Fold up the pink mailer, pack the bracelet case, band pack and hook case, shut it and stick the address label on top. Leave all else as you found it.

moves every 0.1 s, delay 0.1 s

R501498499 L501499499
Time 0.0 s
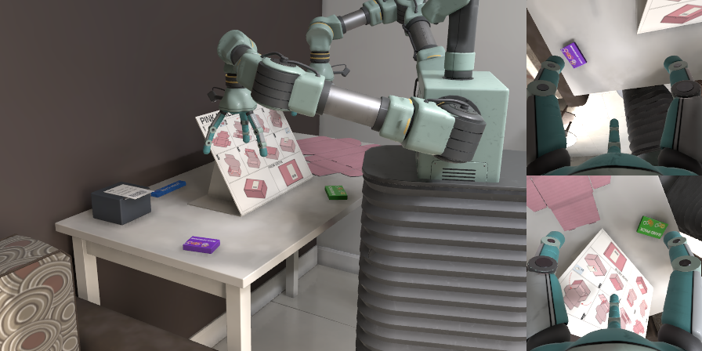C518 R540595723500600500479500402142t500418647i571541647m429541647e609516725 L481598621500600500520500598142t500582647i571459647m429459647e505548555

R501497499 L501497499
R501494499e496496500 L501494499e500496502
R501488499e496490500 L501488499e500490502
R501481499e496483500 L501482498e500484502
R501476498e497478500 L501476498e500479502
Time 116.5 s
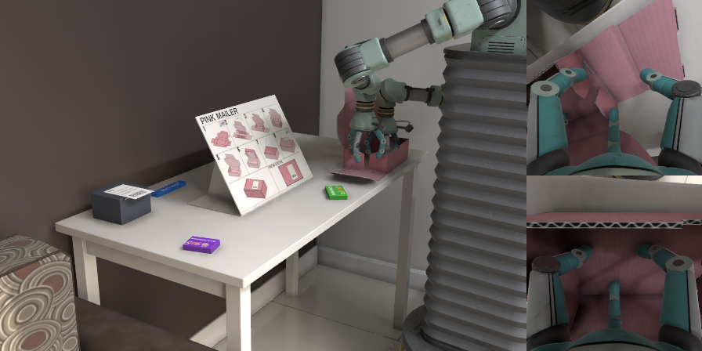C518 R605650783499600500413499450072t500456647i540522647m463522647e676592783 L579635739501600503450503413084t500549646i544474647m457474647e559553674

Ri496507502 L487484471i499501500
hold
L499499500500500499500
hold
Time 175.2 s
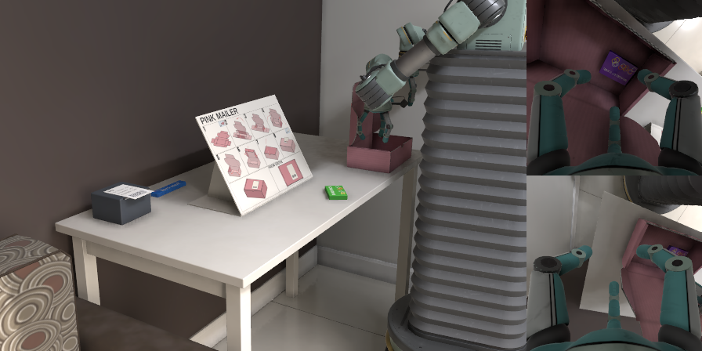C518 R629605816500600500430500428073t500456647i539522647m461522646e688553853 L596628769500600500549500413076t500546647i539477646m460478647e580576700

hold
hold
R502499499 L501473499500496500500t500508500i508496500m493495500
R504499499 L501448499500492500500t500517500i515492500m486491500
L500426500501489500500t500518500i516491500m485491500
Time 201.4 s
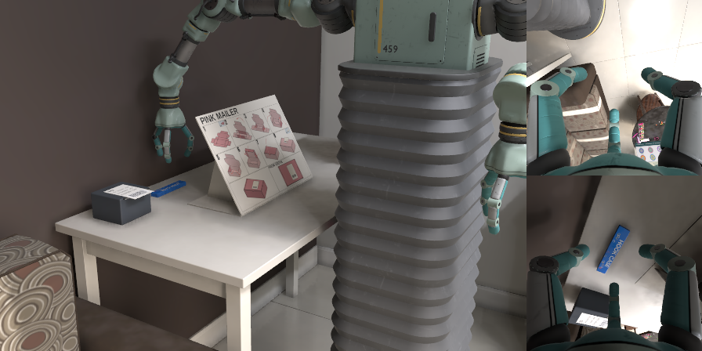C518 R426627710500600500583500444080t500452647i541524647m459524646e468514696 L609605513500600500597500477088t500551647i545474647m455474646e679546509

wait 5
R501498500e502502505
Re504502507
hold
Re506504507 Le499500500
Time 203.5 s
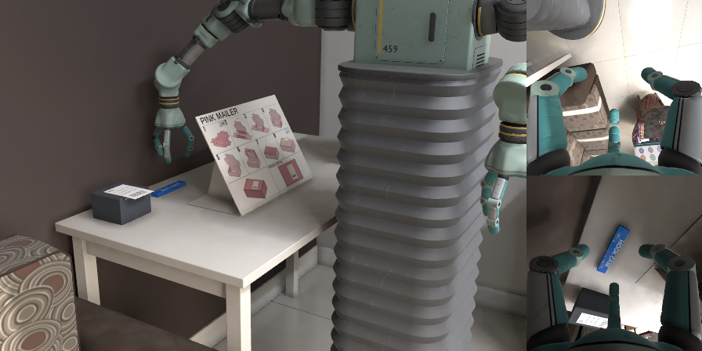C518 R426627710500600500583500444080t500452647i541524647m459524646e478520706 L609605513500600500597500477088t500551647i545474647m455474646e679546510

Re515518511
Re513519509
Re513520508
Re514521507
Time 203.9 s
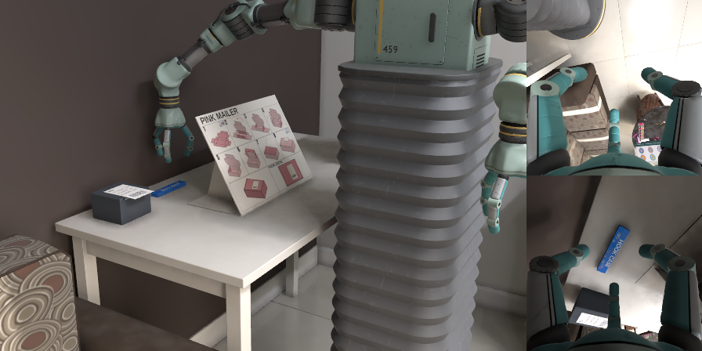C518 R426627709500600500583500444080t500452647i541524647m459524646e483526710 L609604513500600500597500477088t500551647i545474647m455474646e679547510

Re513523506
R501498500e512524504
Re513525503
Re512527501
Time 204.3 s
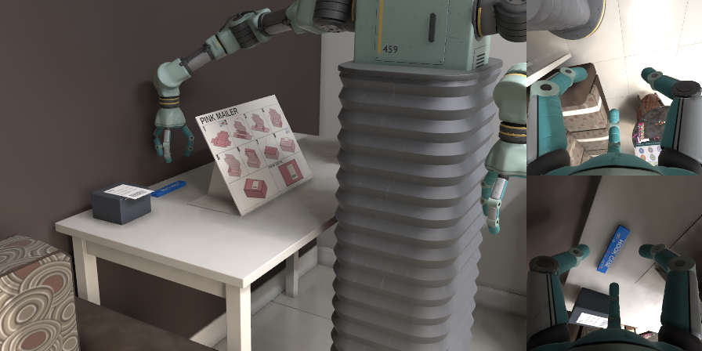C518 R426627709500600500583500444080t500452647i541524647m459524646e487534712 L609605513500600500597500477088t500551647i545474647m455474646e679547509

Re511529499
Re511528497
Re510528495
Re509529493
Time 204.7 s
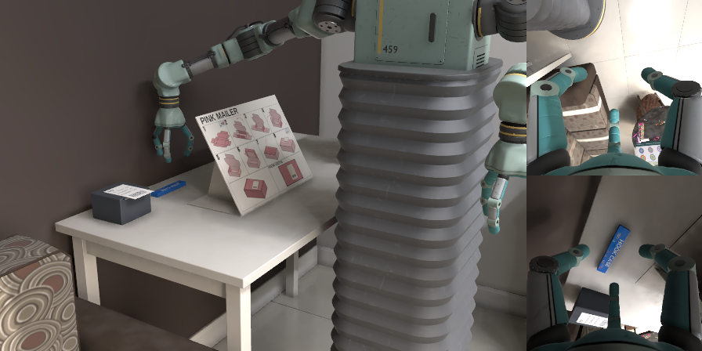C518 R426627709500600500583500444080t500452647i541524647m459524646e491543712 L609604513500600500597500477088t500551647i545474647m455474646e679547509

Re508528492
Re506529489
Re505529487
R501501499t500504500i496498500m504498500e503529485
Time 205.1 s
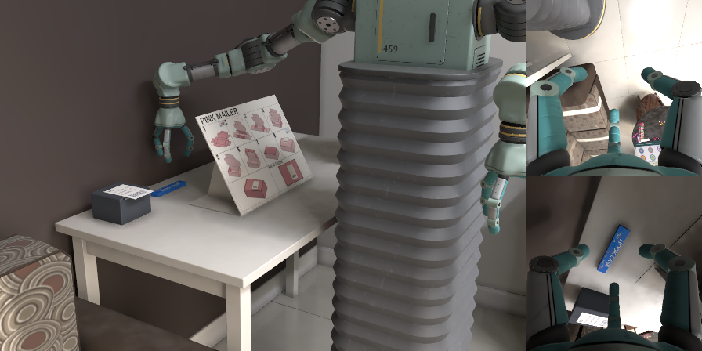C518 R426627710500600500583500444080t500452647i541524647m459524646e494552710 L609605513500600500597500477088t500551647i545474647m455474646e679547510

R500512492500498500500t500511500i490494500m510495500e500526483
R500526484500496500500t500508499i491494499m509495499e497524481
R500536481500495500500t500502500i498499500m502499500
R499538482500496500500t500502500i497498500m502499500
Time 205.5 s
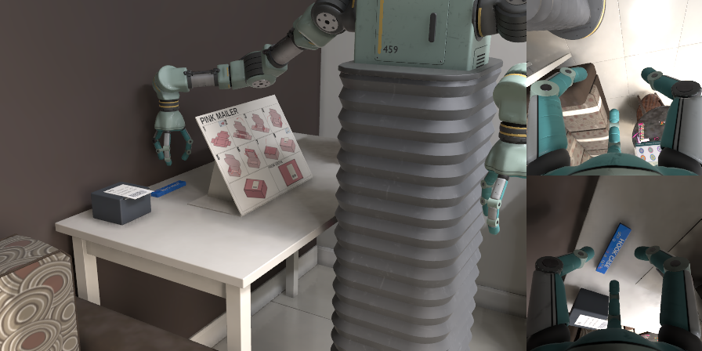C518 R426631707500600499584500446063t500460647i534520647m466520646e495562704 L609605513500600500597500477088t500551647i545474647m455474646e679547509

R500536489t500513497i485491495m514492496
R501532495t500503500i498499500m502499501
R502526499t500507499i492495498m508495499
R501520500t500495501i506504502m495503502
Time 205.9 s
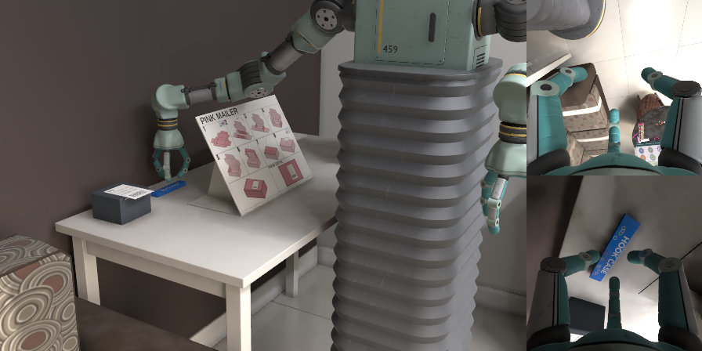C518 R425644703501600499586499449045t500468645i525514644m474515645e493567698 L609605513500600500597500477088t500551647i545474647m455474646e679547509

R501514500
R501511500t500496501
R501508500
hold
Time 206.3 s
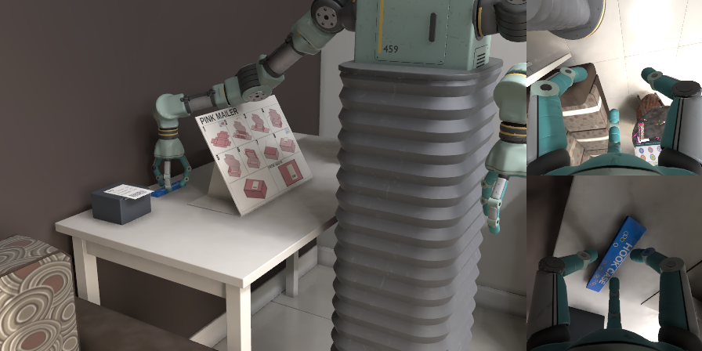C518 R425650703500600500586500449055t500464646i530518646m470518646e491569695 L609604513500600500597500477088t500551647i545474647m455474646e679547510

R501502499500500500500
hold
hold
Rt500504500i497498500m503498500
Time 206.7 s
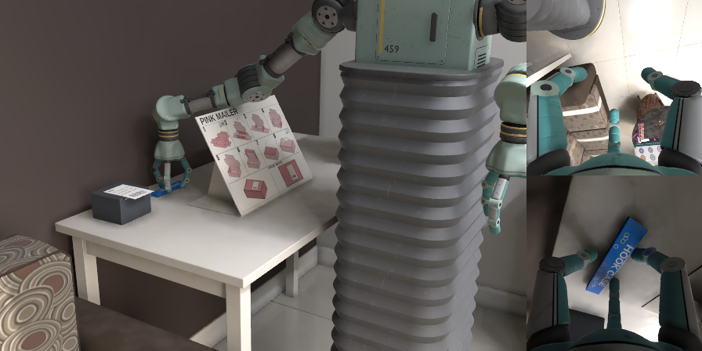C518 R425650703500600500586500449056t500464647i531518646m469518647e491569694 L609605513500600500597500477088t500551647i545474647m455474646e679547509

Rt500512500i490494500m510494500
Rt500512500m510494500
Rt500512500i490494500m511494500
Rt500502499i499499499m502499499
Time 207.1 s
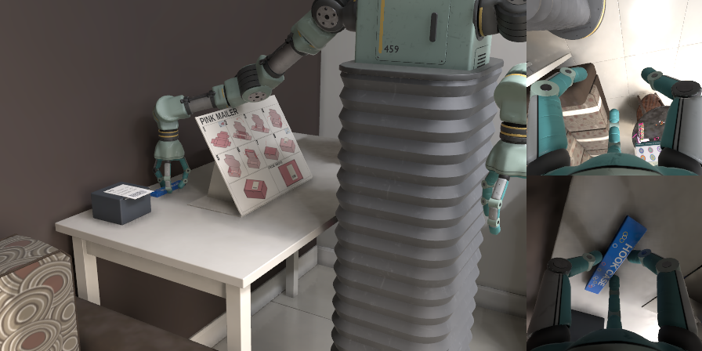C518 R425650703500600500586500449040t500473647i524514647m476514647e491569694 L609605513500600500597500477088t500551647i545474647m455474646e679547509

Rt500505497i495496497m505496497
Rt500510495i491492494m508492494
Rt500511495i490492495m509491495
Rt500512496i490492496m510492496
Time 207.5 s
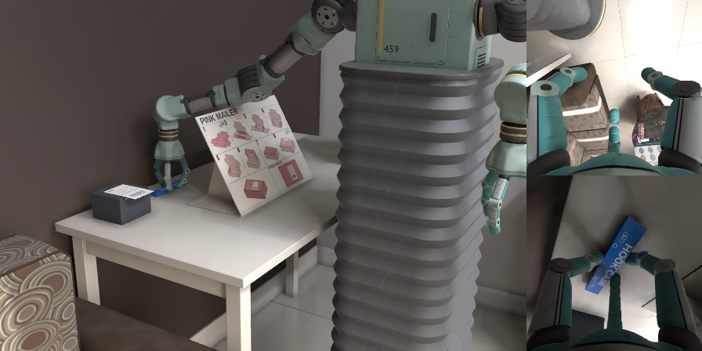C518 R425650703500600500586500449033t500474646i520513645m481513645e491569694 L609605513500600500597500477088t500551647i545474647m455474646e679547509

Rt500513495i494493497m507493497
Rt500512496i498493499m504493498
Ri500493499m501493498
hold
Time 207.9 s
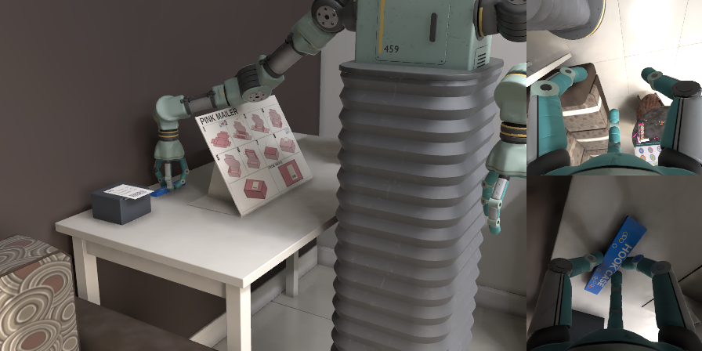C518 R425650703500600500586500449025t500473646i513512643m487512643e491569694 L609605513500600500597500477088t500551647i545474647m455474646e679547509

Ri496494497m504493497
Rt500511496i497495498m502494498
Rt500509497i500496500m500496500
Rt500508497i502497500m498497500
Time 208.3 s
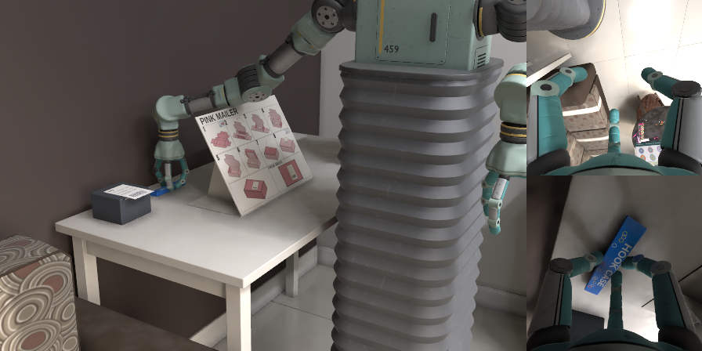C518 R425650703500600500586500449026t500473647i513512643m487512643e491569694 L609605513500600500597500477088t500551647i545474647m455474646e679547509

R502502500t500507498i503497501m497497501
R501503500t500506498
R502504500i503498500m497497500
Rt500505498
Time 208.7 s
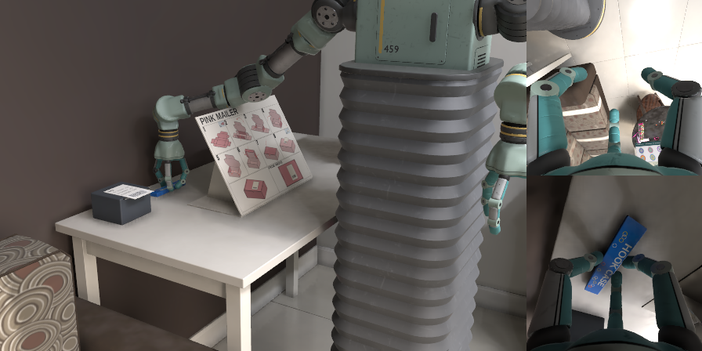C518 R425651703500600500586500449028t500473647i515513644m485513644e491569694 L609605513500600500597500477088t500551647i545474647m455474646e679547509

R502504500m497498500
Rt500504499
hold
Rm499497500
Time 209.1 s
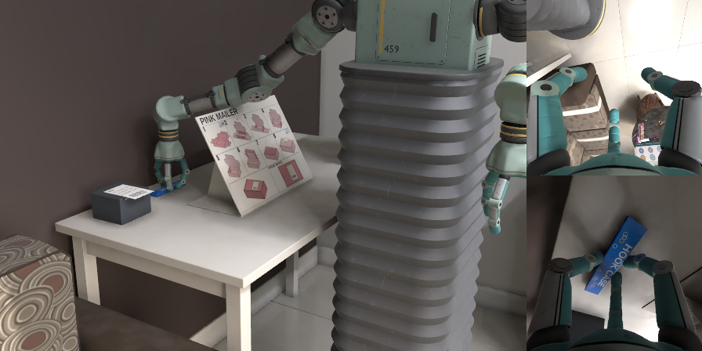C518 R425651703500600500586500449029t500473646i516513644m484513644e490569694 L609605513500600500597500477088t500551647i545474647m455474646e679547509

Ri502498501
Rt500503499m499498500
hold
Rt500504499i499497499m501497499
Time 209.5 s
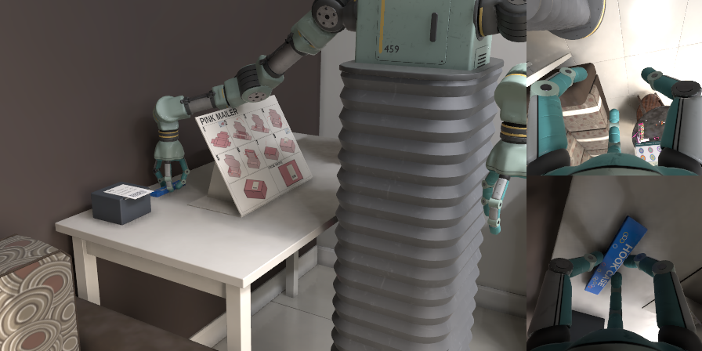C518 R425651703500600500586500449030t500473647i517514645m484514644e490569694 L609605513500600500597500477088t500551647i545474647m455474646e679547509

Rt500508498i494495497m506495498
Rt500511496i490493495m509493495
hold
Rt500512496i493493497
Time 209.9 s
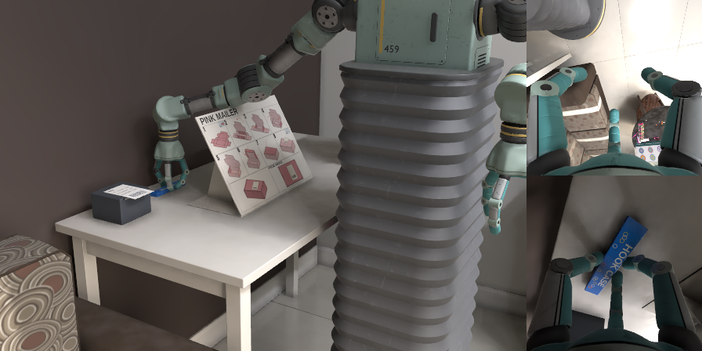C518 R425651703500600500586500449025t500474647i512513643m488513643e490569694 L609605513500600500597500477088t500551647i545474647m455474646e679547509

Rt500513496i497493499m503493499
R502502499i499493499
R502497499
R502490499
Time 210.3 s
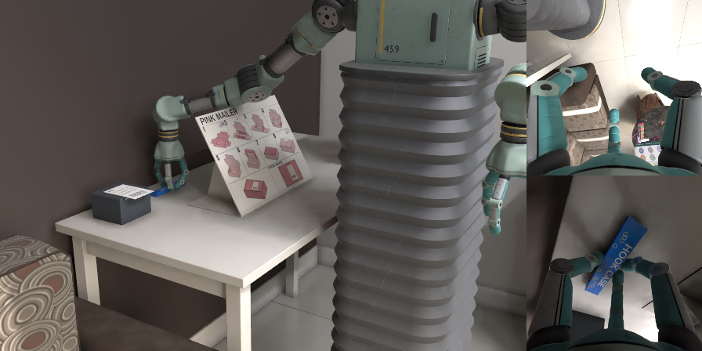C518 R425651703500600500586500449023t500474647i510513643m490513643e490569694 L609605513500600500597500477088t500551647i545474647m455474646e679547509

R502480500
R502469502
R502456503
R502445502e508482522
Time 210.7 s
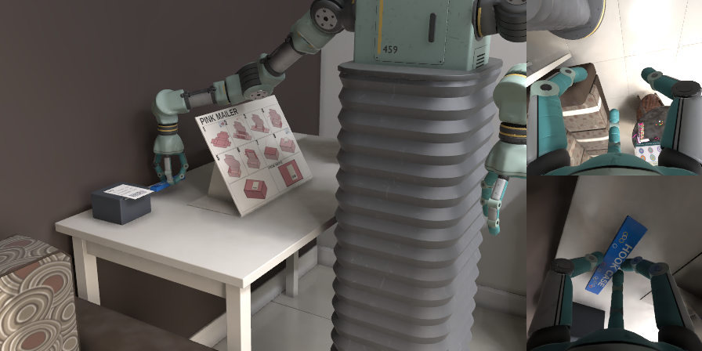C518 R425644702500600500586500449023t500474647i510513643m490513643e492568697 L608605513500600500597500477088t500551647i545474647m455474646e679547509

R502438500
R502436499
R501436499
R500436500e498469518
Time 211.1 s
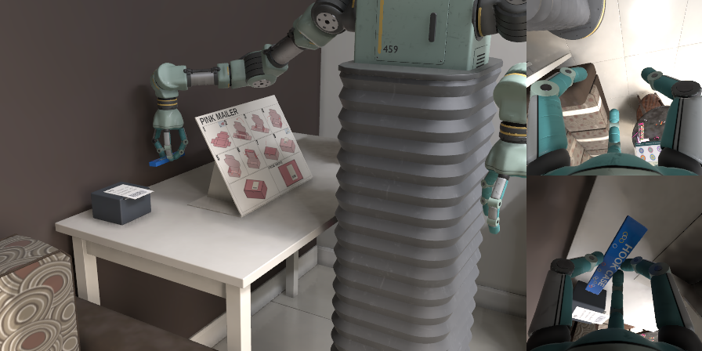C518 R425624703500600500586500449023t500474647i510513643m490513643e495561705 L609604513500600500597500477088t500551647i545474647m455474646e679547510

R501437501e497469516
R501436501e496468514
R502437501e496464514
R501436500e494464511
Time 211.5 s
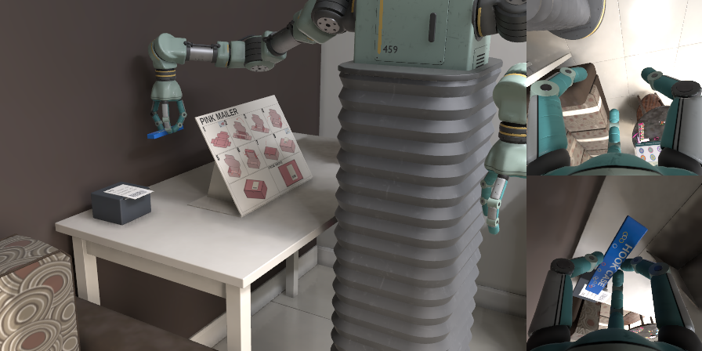C518 R425603703500600500586500449022t500474647i510513643m490513643e495550712 L609604513500600500597500477088t500551647i545474647m455474646e679547509

R502437500
R501440500
R501457500
R501477500
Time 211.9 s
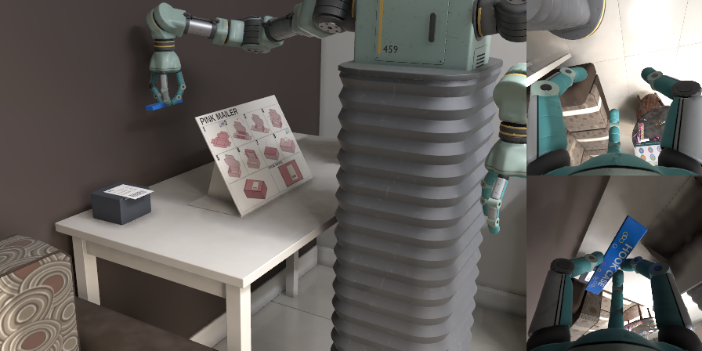C518 R425582703500600500586500449022t500474647i510513643m490513643e493537716 L609604513500600500597500477088t500551647i545474647m455474646e679547509

hold
hold
Rt500513495m501492498
hold
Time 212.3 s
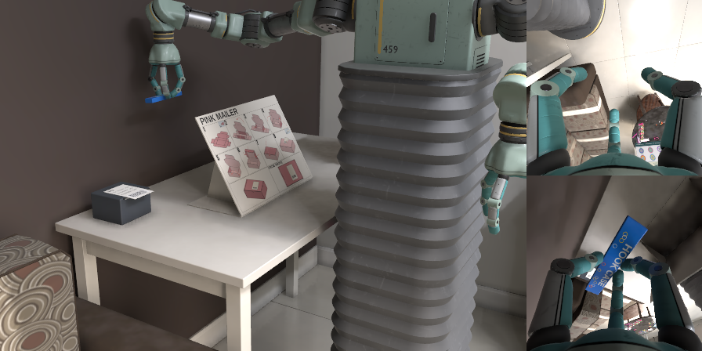C518 R425579703500600500586500449022t500474647i510513643m490513643e493533716 L609604513500600500597500477088t500551647i545474647m455474646e679547509

R500496499
R498491495500501500500
R493484489500502500500
R489476481500503500500
R484469471500505501500e477479487
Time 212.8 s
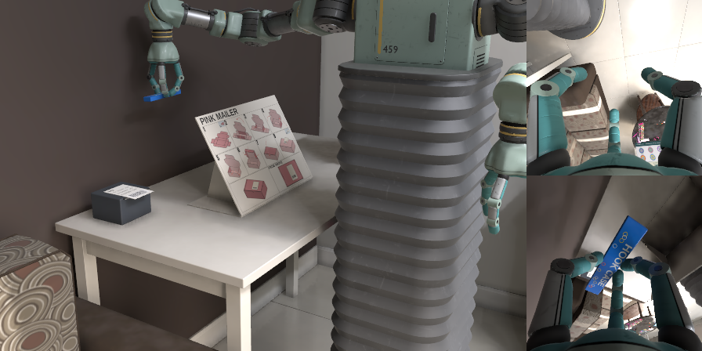C518 R424577701500600500585500448022t500474647i510513643m490512643e491532716 L609604513500600500597500477088t500551647i545474647m455474646e679547509

R481462459500506501500e472474482
R480458445500507500500e467472475
R482457430500507500500
R486461417500508500500
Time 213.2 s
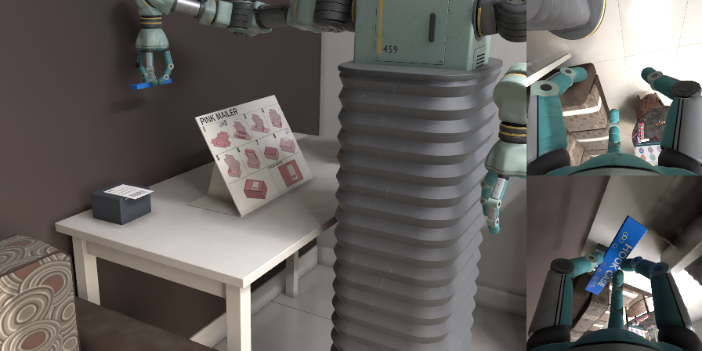C518 R417565689500600500582500443022t500474647i510513643m490512643e483523710 L609605513500600500597500477088t500551647i545474647m455474646e679547509

R494468405500508500500
R504478395500508500500
R516489387500507500500
R529500385500507500500
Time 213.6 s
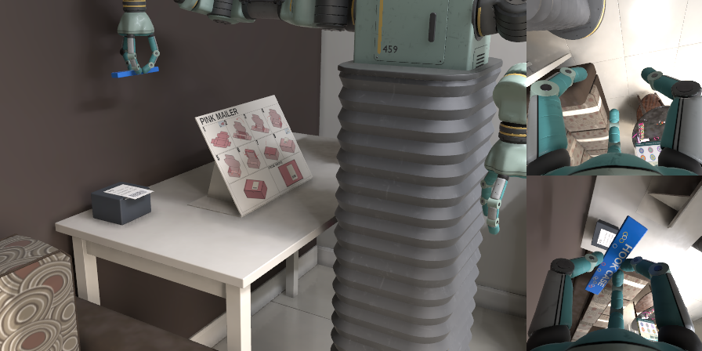C518 R413554658500600500576500435022t500474647i510513643m490512643e469514697 L609605513500600500597500477088t500551647i545474647m455474646e679547510

R541510388500507500500e470502446
R551518399499507500500e475510448 Le499502500
R556523413499507500500e480517450
R559525427499508499500e484522454
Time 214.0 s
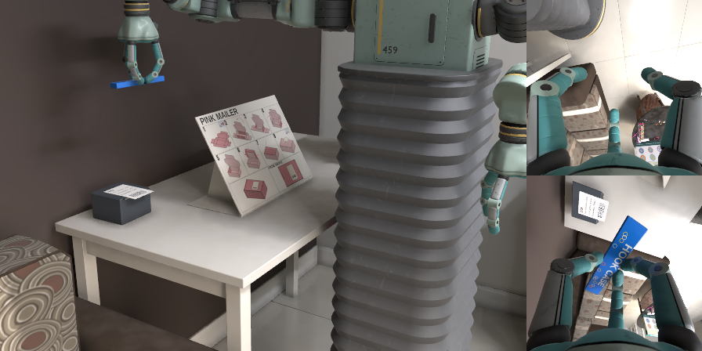C518 R424557620499600501571501430022t500474647i510513643m490512643e459514679 L609605513500600500597500477088t500551647i545474647m455474646e679547509

R559526438499508499500e487526457
R553522453499507499500e491526463
R546519464499506500500e494524468
R540515473499505500500e496520472
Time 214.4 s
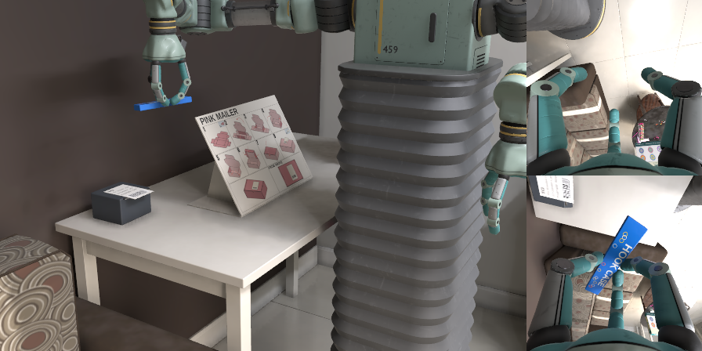C518 R443565597500600501565500424022t500474647i510513643m490512643e454521665 L609604513500600500597500477088t500551647i545474647m455474646e679547510

R533512480500504500500e497516477
R525508486500503500500e498512483
R517505491e499510487
R510502496
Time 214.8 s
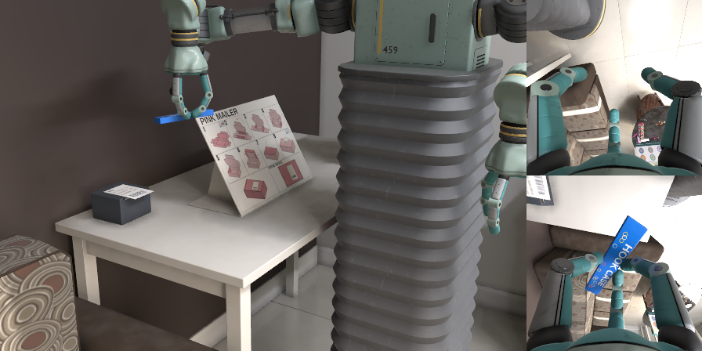C518 R455570589500600500561500421022t500474647i510513643m490512643e453527657 L609605513500600500597500477088t500551647i545474647m455474646e679547510

hold
hold
hold
hold
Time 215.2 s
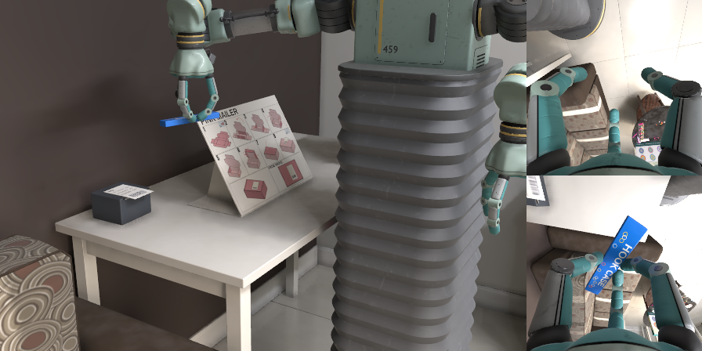C518 R458571588500600500560500420022t500474647i510513643m490512643e453529656 L609605513500600500597500477088t500551647i545474647m455474646e679547510

R514497495
R527495489499501500500
R539493485
R541493484
R542493484
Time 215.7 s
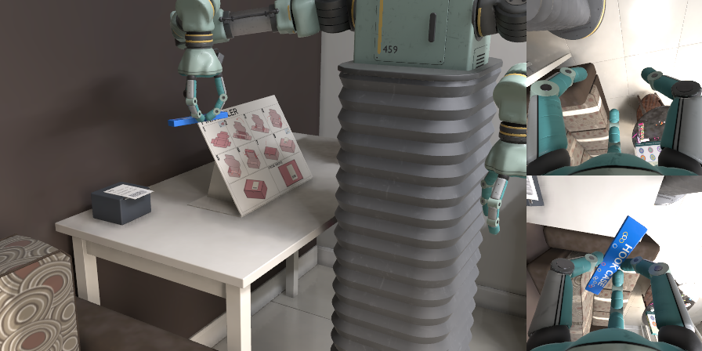C518 R464570585500600500560500420022t500474647i510513643m490512643e452528652 L609605513500600500597500477088t500551647i545474647m455474646e679547510

R539494485
R528495490
hold
R504498500500500499500
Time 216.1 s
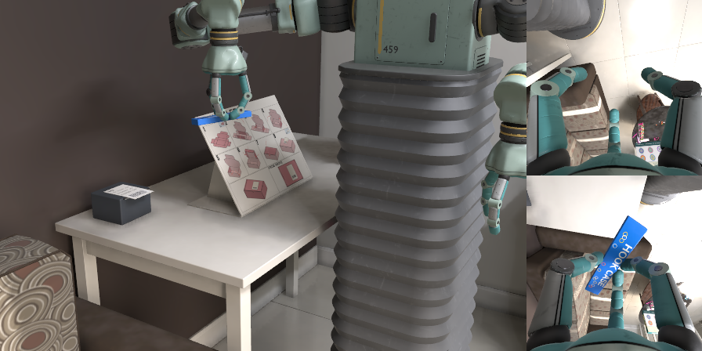C518 R477569579500600500560500420022t500474647i510513643m490512643e451527642 L609605513500600500597500477088t500551647i545474647m455474646e679547510

hold
hold
hold
hold
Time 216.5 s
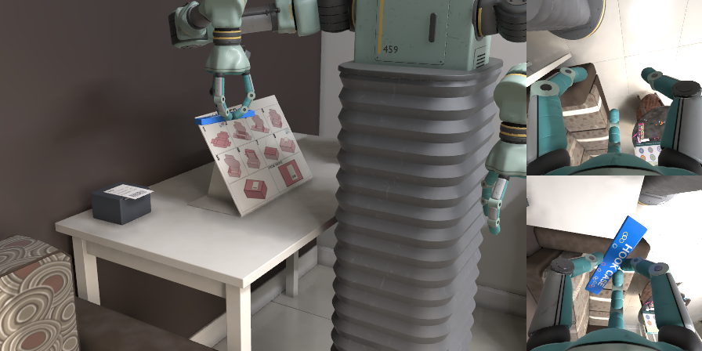C518 R478568579500600500560500420022t500474647i510513643m490512643e451527642 L609605513500600500597500477088t500551647i545474647m455474646e679547510

B499501497
B494502489
B488505476
B480508463
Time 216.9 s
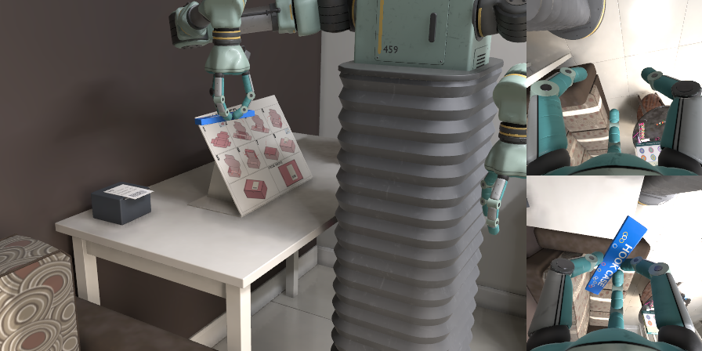C518 R478569580501600500559500419022t500474647i510513643m490512643e452527644 L608605513500600500597500476088t500551647i545474647m455474646e679547509

B474511451
B469513440
B465515431
B461517424
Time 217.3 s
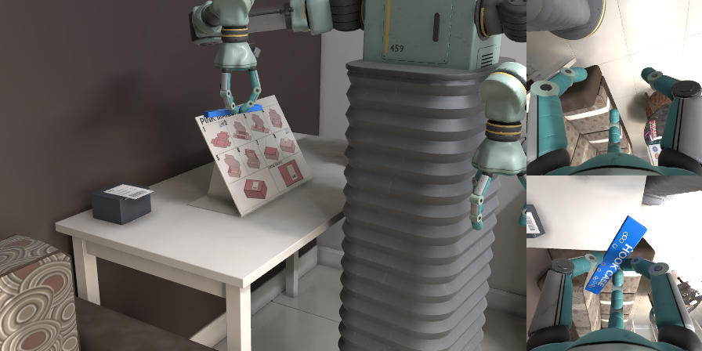C518 R482568601501600500548500412022t500474647i510513643m490512643e465526667 L603604518500600500593500464088t500551647i545474647m455474646e673547505

B459519420
B458520417
B458520416
B458519418
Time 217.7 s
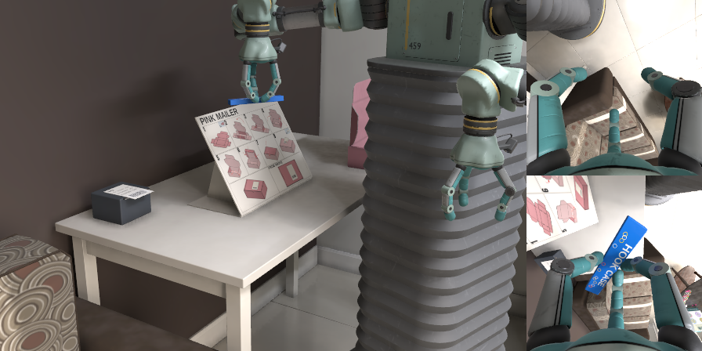C518 R496568635501600499528499404022t500474647i510513643m490512643e493527703 L596604527500600500583500444088t500551647i545474647m455474646e661547499

B460518422
B463516428
B468514436
B473512446
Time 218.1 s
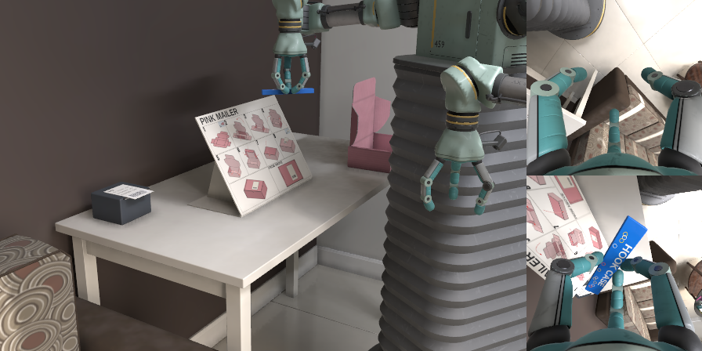C518 R517568664500600499506499400022t500474647i510513643m490512643e529527731 L591604538500600500569500428088t500551647i545474647m455474646e648547496

B478510458
B484507470
B491503484
B497498492
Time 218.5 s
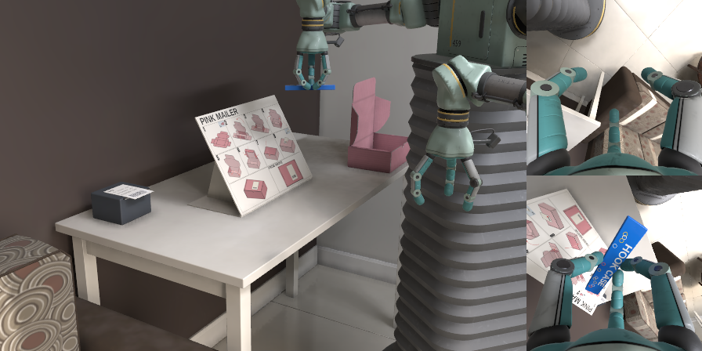C518 R532568679500600499494499400022t500474647i510513643m490512643e552527744 L589605544500600500559500419088t500551647i545474647m455474646e640547496

B498491489
B496481478
B493470464
B490460453
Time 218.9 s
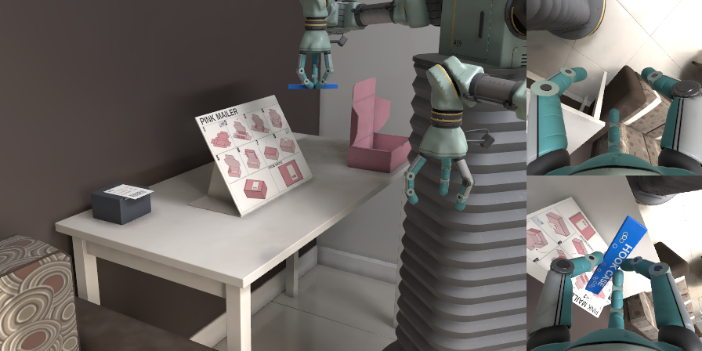C518 R533568685500600500490500401022t500474647i510513643m490512643e557527751 L586605548500600500556500417088t500551647i545474647m455474646e635547499

B487452442
B484445434
B482440427
B481436422
